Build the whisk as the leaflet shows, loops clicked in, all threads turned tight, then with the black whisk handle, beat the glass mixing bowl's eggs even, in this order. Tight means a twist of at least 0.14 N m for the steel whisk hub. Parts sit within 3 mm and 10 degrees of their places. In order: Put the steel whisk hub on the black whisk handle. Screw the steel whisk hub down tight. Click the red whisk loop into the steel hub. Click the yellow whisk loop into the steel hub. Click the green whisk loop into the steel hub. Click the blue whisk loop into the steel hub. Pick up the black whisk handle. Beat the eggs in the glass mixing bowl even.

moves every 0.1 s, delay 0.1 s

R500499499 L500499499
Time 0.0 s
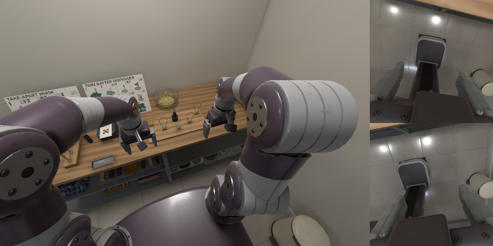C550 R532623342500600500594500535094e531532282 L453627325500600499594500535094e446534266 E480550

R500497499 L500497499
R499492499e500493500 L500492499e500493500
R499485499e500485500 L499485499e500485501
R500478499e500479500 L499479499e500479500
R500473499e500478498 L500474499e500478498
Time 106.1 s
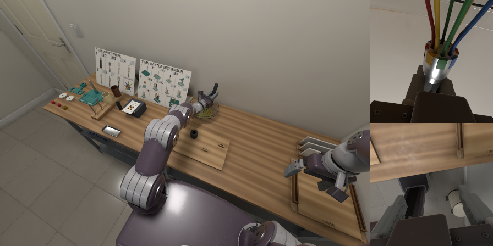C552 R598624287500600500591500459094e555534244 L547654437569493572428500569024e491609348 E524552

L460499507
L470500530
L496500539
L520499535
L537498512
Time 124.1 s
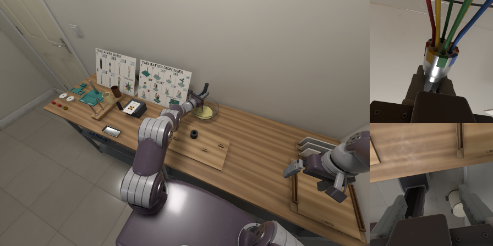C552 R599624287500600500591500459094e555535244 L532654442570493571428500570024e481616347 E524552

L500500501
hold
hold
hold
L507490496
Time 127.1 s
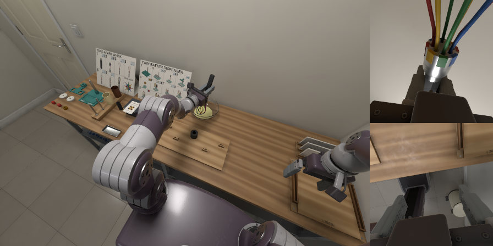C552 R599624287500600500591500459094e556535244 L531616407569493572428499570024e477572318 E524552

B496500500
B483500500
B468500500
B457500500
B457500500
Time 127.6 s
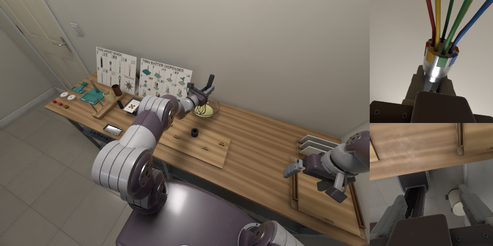C552 R598625286500600500591500459094e552535238 L530617405569494572428499570024e475572312 E524552

B466500501
B483500501
hold
hold
hold
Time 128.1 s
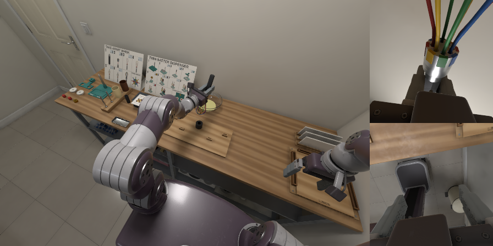C551 R599624289500600501591500459094e557535247 L532616408569493572428499570024e479573321 E524552

hold
hold
hold
hold
hold
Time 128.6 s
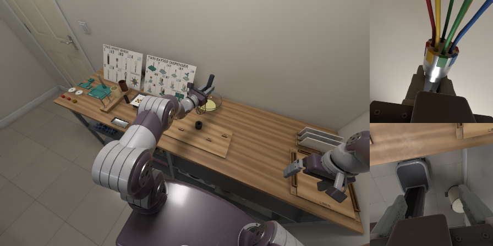C552 R599624288500600501591500459094e556535245 L531616407569493572428499570024e478572319 E524552

L494502497490499493500
L487503491479498485500
L482505487468496479500
Re500501500 L480508487462495474500e495478492
Re500502500 L479512487460493471500e496475499
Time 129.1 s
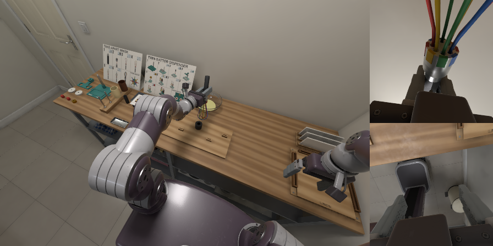C552 R599624287500600500591500459094e555535244 L527618404567500575429531563024e476568314 E524552

Re500501499 L479516488460490471500e497477500
Re500501500 L480519488460488470500e498481501
L482519489462486469500e499487500
Re501499501 L483522489463484469500e499491500
L485524490463483469500
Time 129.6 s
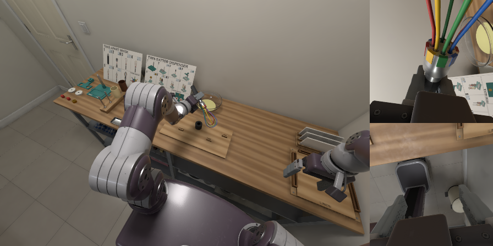C552 R599625288500600500591500459094e556535244 L516628397557523579465594498024e474558314 E524552

L487527491465481470500
L487528493466479469500
L489530493467477469500
L490532493468475469500
L492535494470474470500
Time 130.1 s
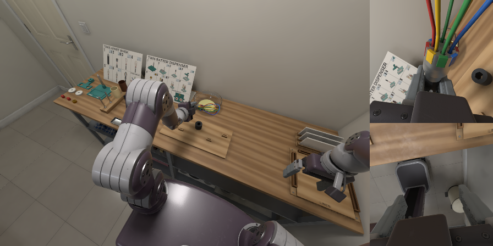C552 R599625288500600500591500459094e556535244 L509644393545543578531575441024e476558318 E524552

L493537495471473470500
L494538496472471471500
L495537496474471473500
L497530496479476478500
L498520497486484485500
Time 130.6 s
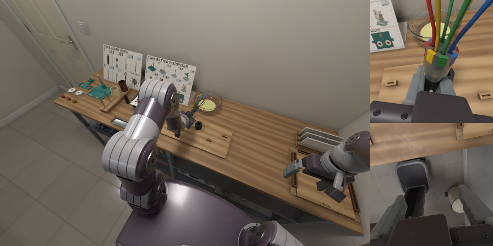C552 R599625287500600500591500459094e555535244 L506664391533560573586513450024e481565326 E524552

L498509497493492492500
R499499498
hold
hold
L506498504504500499500
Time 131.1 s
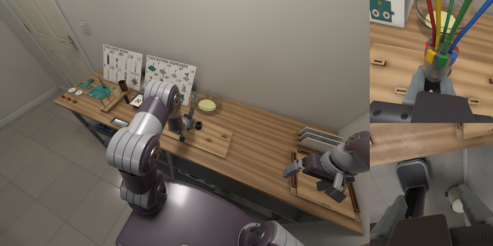C552 R599625287500600500591500459094e555535244 L506667391532563571591500459024e481566327 E524552

L514497509508500497500
L521496515512499495500
L526495518514499493500
L527495518515499493500
L525496517515500494500
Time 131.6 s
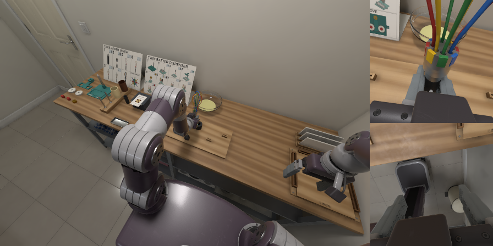C552 R599625287500600500591500459094e555535244 L514667397535550579592500460024e486573329 E524552

L517502511511500496500
L509508505506500497500
L503510501
L501509499
L500509499
